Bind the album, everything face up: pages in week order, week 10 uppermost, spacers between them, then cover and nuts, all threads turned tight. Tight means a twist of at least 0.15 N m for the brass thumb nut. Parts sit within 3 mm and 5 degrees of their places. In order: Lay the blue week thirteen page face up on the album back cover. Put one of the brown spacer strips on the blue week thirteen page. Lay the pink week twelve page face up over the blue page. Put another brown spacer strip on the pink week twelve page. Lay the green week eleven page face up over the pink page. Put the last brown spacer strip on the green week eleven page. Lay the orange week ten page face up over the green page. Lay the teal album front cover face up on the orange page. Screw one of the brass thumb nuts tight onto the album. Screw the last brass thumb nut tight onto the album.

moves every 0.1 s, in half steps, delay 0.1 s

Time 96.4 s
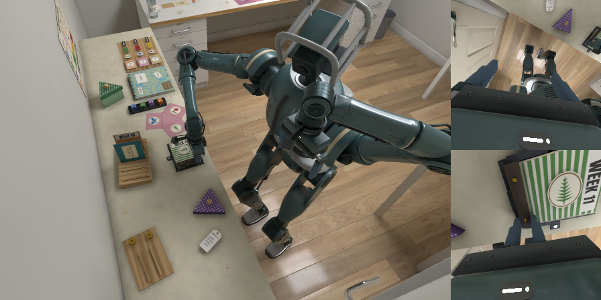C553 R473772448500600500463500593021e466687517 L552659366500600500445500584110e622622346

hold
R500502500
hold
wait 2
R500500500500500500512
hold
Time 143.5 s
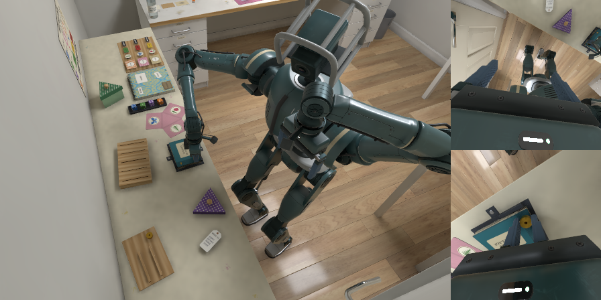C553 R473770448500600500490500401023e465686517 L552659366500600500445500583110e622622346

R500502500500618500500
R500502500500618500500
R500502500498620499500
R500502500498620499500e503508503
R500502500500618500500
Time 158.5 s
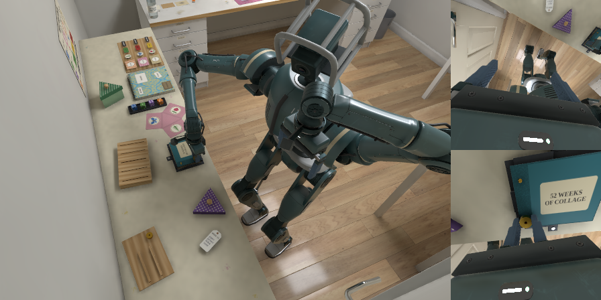C553 R473770448500600500454499589023e467692519 L552659366500600500445500583110e622622346

hold
R500502500500502500510
hold
hold
hold
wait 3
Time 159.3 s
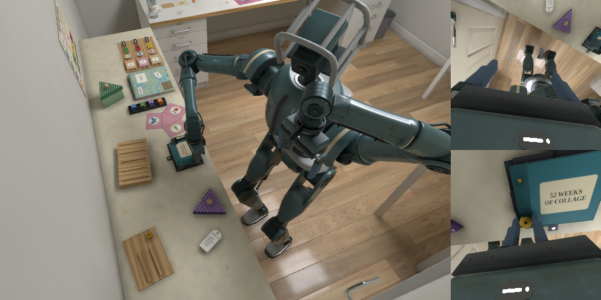C553 R473771448500600500455499589033e467693519 L552659366500600500445500583110e622622346

hold
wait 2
R497480500500498500500
R496462499500492500500
R487460494500462500500
R475468489500428500500
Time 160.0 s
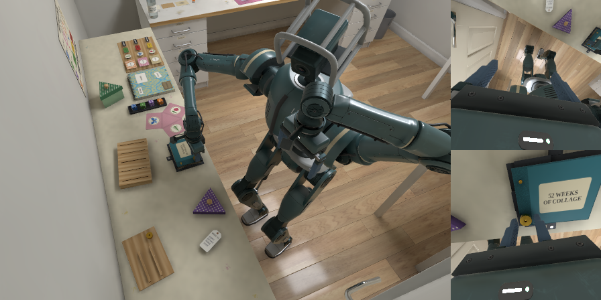C553 R472765448500600500449500586033e467690520 L552659366500600500445500583110e622622346

R468474486500408500500
R465478486500400500500e492478488
R466480487500400500500
R469482487500404500500
R472486487502416501500
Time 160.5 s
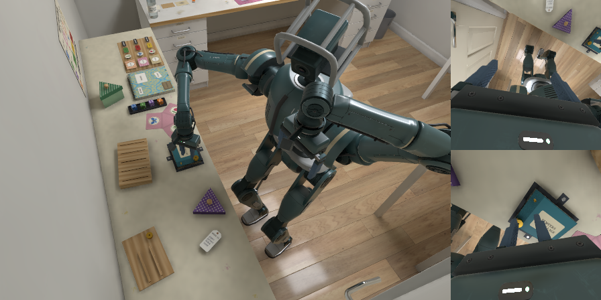C553 R463759444500600500401500516033e465686517 L552659366500600500445500583110e622622346

R475488489500432503500
R478490492500454500500
R481490492500472500500
R487494494500486500500
hold
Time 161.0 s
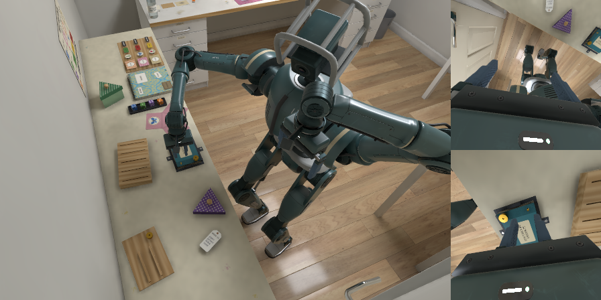C553 R457756441500600500405500469033e464685514 L552659366500600500445500583110e622622346

hold
hold
B502501504
B508504517
B515508534
B522512549
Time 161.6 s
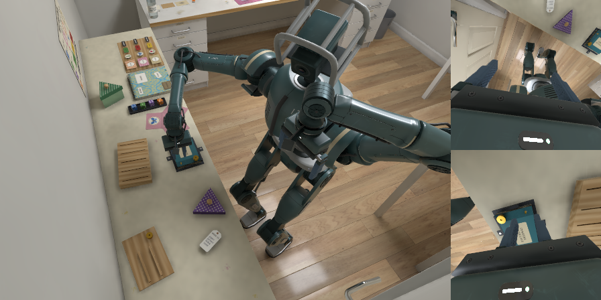C553 R456756435500600500406500465033e459685505 L553659364500600500442500582110e625622345

B527515559
B528516563
B527516562
B524514555
B519511543
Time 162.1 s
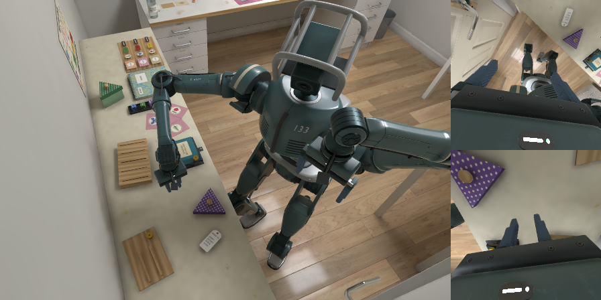C553 R456756392500600501417501445033e443685461 L567659344500600500425500566110e641622343

B512506527
B505502510
hold
hold
hold
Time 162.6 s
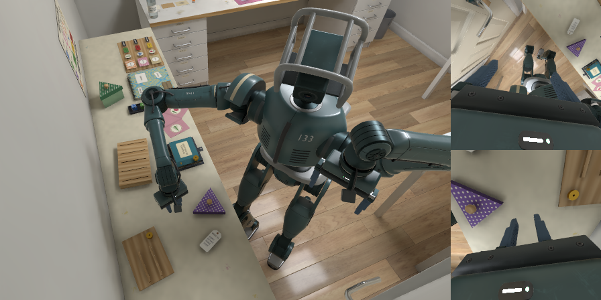C553 R457756380500600501420500439033e441685451 L571659339500600500421500561110e644622343

hold
hold
hold
R486504488500490500500
R472508477500476500500
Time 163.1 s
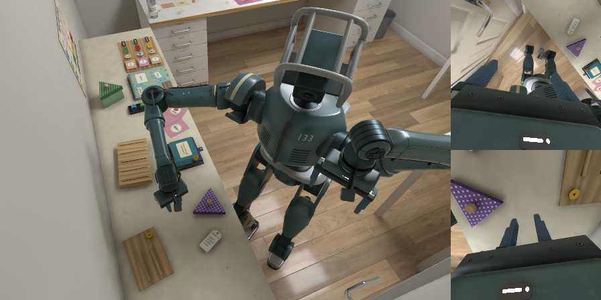C553 R456756379500600500422500437033e441685450 L571659339500600500421500561110e644622343

R465510468500452500500
R458512462500428500500
R454514458499410502500
R452518457499402502500
R452518457499402502500
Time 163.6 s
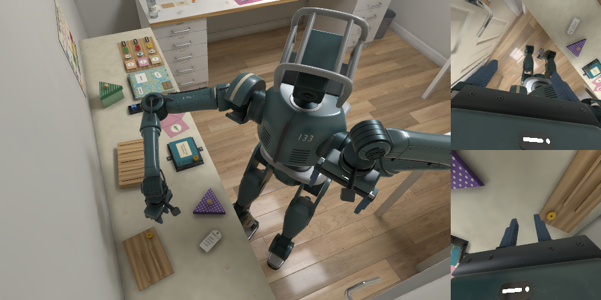C553 R443760367500600501489501401033e442687441 L571659339500600500421500561110e644622343

R455518460499406502500
R459520465499420502500
R466520472499436502500
R476520479500458500500
R483520486500478500500
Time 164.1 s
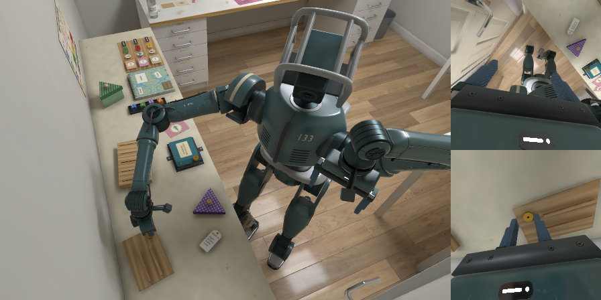C553 R434765360500600500545500411033e444690431 L571659339500600500421500561110e644622343

R491512492
R498504496499498502500
hold
R500500500
hold
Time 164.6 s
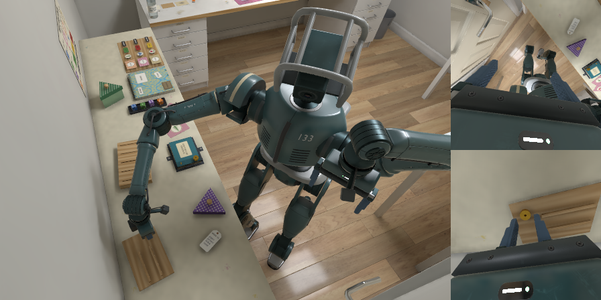C553 R433767359500600500549500413033e445691430 L571659339500600500421500561110e644622343

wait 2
R502516501
R502532501
R502538501
R500532500
R500518500
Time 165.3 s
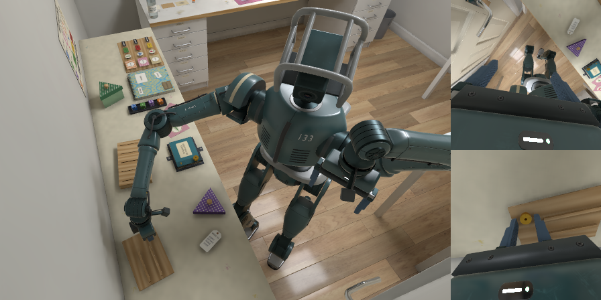C553 R433773359500600500549500413033e446694429 L571659339500600500421500561110e644622343

hold
R500500500
R500500500500500500467
hold
hold
